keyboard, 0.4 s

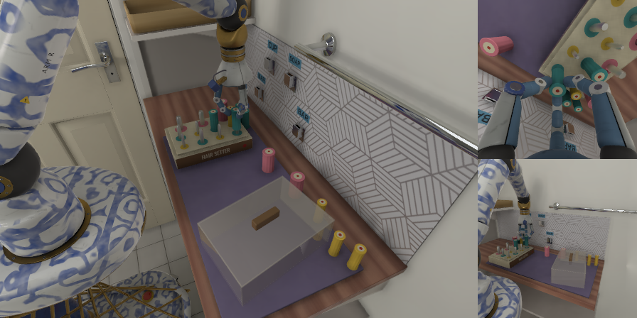R -22 393 653, 0 100 0, -49 0 87, 21, tips 0 -18 146, 16 9 145, -16 9 146. Base. Camera 523, -2 66 75, 100 3 0

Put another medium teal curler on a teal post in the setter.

> f16 x14 thumb 0 -5 2 index 7 4 3 middle -7 4 4
